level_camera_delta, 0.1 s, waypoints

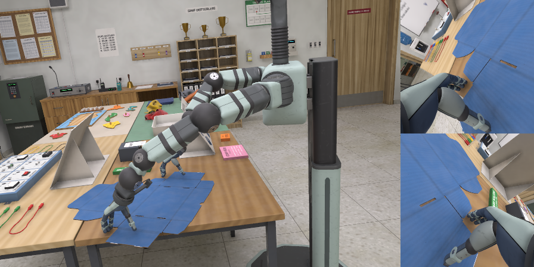R -178 555 1337, 11 99 -3, -96 11 27, 81, tips 13 -10 103, 18 89 104, 3 90 105, -11 90 102. L -315 558 929, 10 99 -6, 92 -11 -37, 81, tips 13 10 103, 17 -89 104, 4 -89 105, -11 -90 102. Base. Camera 1355, -3 27 96, 100 10 0

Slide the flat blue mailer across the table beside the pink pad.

R500506500499500501500t500500500 L501508500501501500499t501500500i500500500m500499500r500502500 B500500500
